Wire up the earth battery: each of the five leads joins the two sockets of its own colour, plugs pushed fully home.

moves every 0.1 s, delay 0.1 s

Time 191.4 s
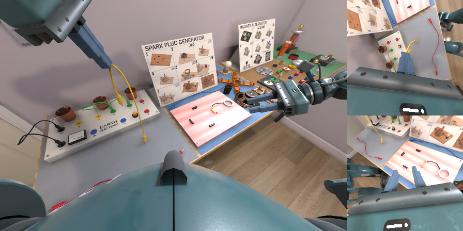C548 R565571325420556522526500597036e632537242 L463527311515595528491530405000e386490268 E500549

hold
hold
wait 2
L501500501
L502500501 B500500502
L503500502500501500500 B499500504
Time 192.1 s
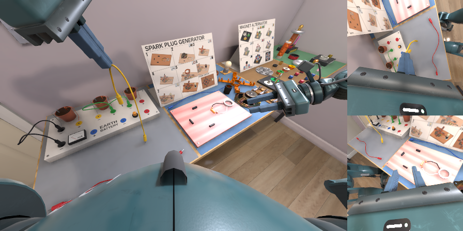C548 R565571325420556522526500597036e632537242 L463527312515595528491530405000e386489268 E500549

L504500502 B499501506
L505499502500502500500 B499501507
L506499503 B499501508
L508500504501502500500 B499501510
L509500505501503500500 B498501512
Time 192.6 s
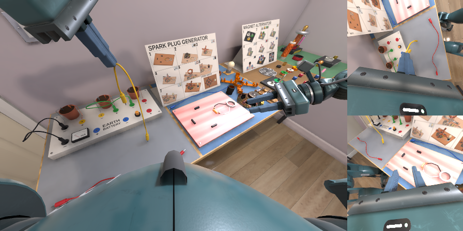C548 R565571325420556522526500597036e632537241 L465527313516595528489529405000e388489269 E500549

L509500505500503500500 B498501514
L511500505500503500500 B498501515
L512500506500503500500 B498502516
L513500506500503500500e510494506 B497502517
L514500506500504499500e511494506 B497502519
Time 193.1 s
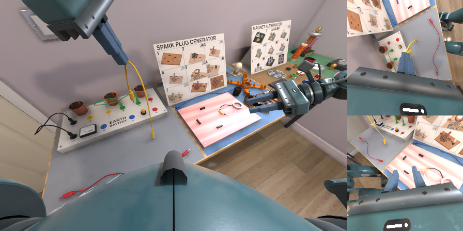C548 R565571325420556522526500597036e632537242 L471527316517595527484530406000e392487273 E500549

L515499506500504499500 B497502520
L515500506500504500500 B497502521
L516500506500504500500 B497502521
L517499506500505500500 B497502522
L518499506500505500500 B496502523
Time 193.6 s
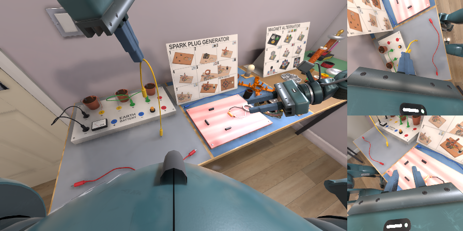C548 R565571325420556522526500597036e632537242 L479527319520595526477530407000e398484278 E500549

L518500506501505500500 B496502524
L519500505501505500500 B496503524
L519500506500504500500 B497503524
L518500505500504500500 B497502524
L519500505500505500500 B497502524
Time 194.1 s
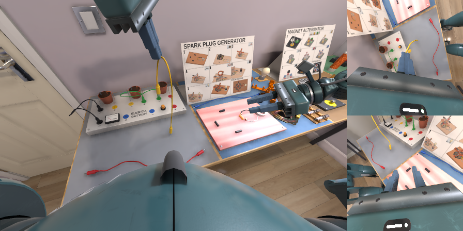C548 R565571325420556522526500597036e632537242 L489527322522595524469530410000e407483284 E500549

L520500504500505500500e516497507 B496502524
L519500504500505499500 B496503524
L519499503500505499500 B496503524
L518499503500505500500 B497502523
L518500503500505500500 B497502523
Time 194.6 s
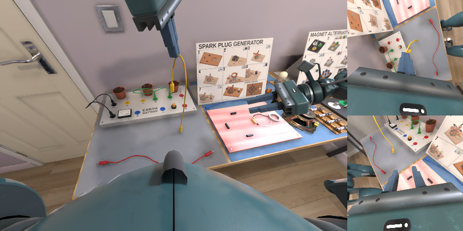C548 R565571325420556522526500597036e632537242 L500527324524595521460530413000e415483288 E500549

L518500502501504500500 B497502522
L516500502501504500500 B497502521
L516500502500504500500 B497502520
L516500501500504500500 B497502519
L515500501500504500500 B497502518
